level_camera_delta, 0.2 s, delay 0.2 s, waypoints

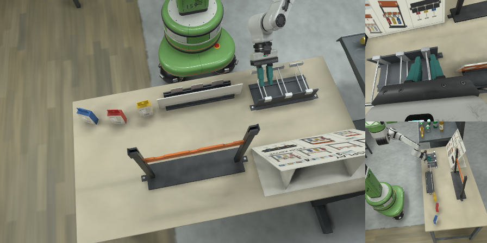R 287 981 569, 14 63 -77, -98 -1 -18, 24. Base. Camera 1842, -4 92 38, 100 5 0

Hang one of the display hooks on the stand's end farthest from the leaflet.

R502510494500500499500 B500500500
